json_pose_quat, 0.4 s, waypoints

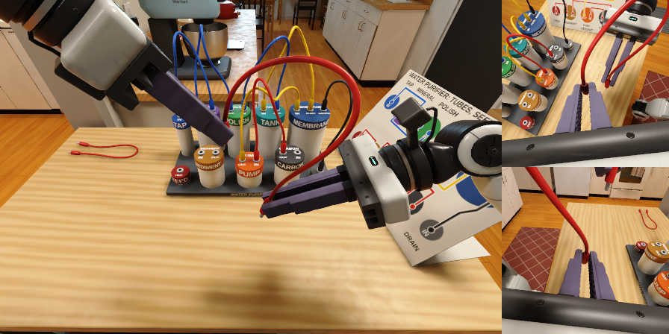R 378 -32 221, 3 89 -45, 100 -7 -7, 12. L 404 43 339, 29 -51 -81, -87 -50 0, 13. Base. Head 0 43. Camera 153 0 508, 73 0 -68, 0 -100 0
{"right": {"position": [0.378, -0.032, 0.221], "rotation": [0.379, -0.635, -0.569, -0.360], "gripper": 0.012}, "left": {"position": [0.404, 0.043, 0.339], "rotation": [0.153, 0.825, -0.475, 0.266], "gripper": 0.013}, "base": [0.000, 0.000, 0.000], "head": [0.001, 0.751]}

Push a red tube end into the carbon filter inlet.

{"right": {"position": [0.448, -0.056, 0.210], "rotation": [0.275, -0.750, -0.448, -0.403], "gripper": 0.000}, "left": {"position": [0.488, 0.072, 0.274], "rotation": [0.152, 0.842, -0.421, 0.300], "gripper": 0.000}}
